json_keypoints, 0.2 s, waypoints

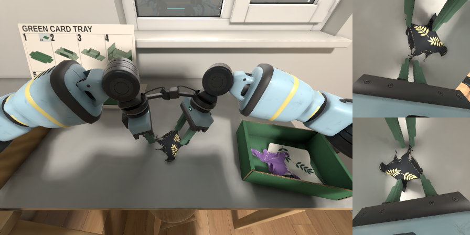R 510 -16 796, -13 42 -90, 96 28 -1, 48. L 493 81 803, 1 -15 -99, -98 -21 3, 13. Base. Head 0 46. Camera 240 0 1152, 70 0 -72, 0 -100 0
{"right": {"points": [526.2, -66.0, 904.2, 477.8, -25.3, 796.7, 543.0, -6.3, 796.0]}, "left": {"points": [492.3, 98.9, 921.5, 477.2, 77.2, 803.3, 509.1, 84.2, 802.5]}, "base": [0.0, 0.0, 0.000], "head": [-0.001, 0.799]}

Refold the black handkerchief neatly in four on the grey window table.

{"right": {"points": [526.8, -66.3, 895.0, 477.7, -27.4, 787.2, 543.0, -8.4, 785.7]}, "left": {"points": [493.3, 98.4, 930.4, 478.1, 76.7, 812.2, 510.1, 83.6, 811.4]}, "base": [0.1, -0.1, 0.000]}
